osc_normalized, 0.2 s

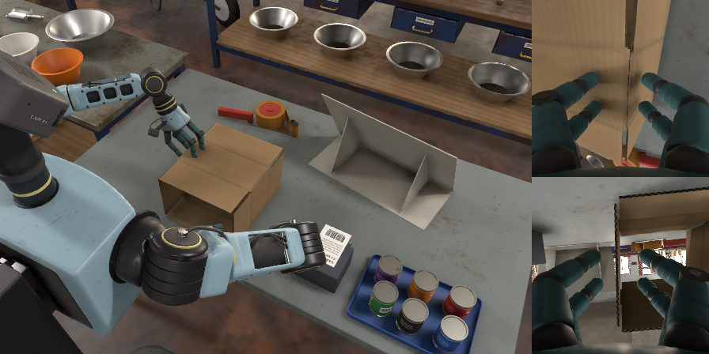R 368 -115 872, 91 -2 -42, 6 99 9, 39, tips 19 -28 131, 19 28 131, -19 28 131, -19 -28 131. L 541 101 957, -2 -40 -92, 5 92 -40, 43, tips 19 30 131, 19 -30 131, -19 -30 131, -19 30 131. Base. Camera -186 -530 1839, 60 32 -73, 46 -89 -1

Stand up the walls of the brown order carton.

[0.128, -0.009, -0.003, -0.003, -0.001, -0.003, 0.55, 0.000, 0.039, 0.000, 0.000, -0.031, 0.006, 0.000, -0.026, 0.006, 0.000, 0.026, 0.006, 0.000, 0.000, 0.000, 0.000, 0.000, 0.000, 0.22, 0.000, 0.000, 0.000, 0.000, 0.000, 0.000, 0.000, -0.002, 0.007, 0.000, 0.000, 0.000, 0.000, 0.000, 0.000]
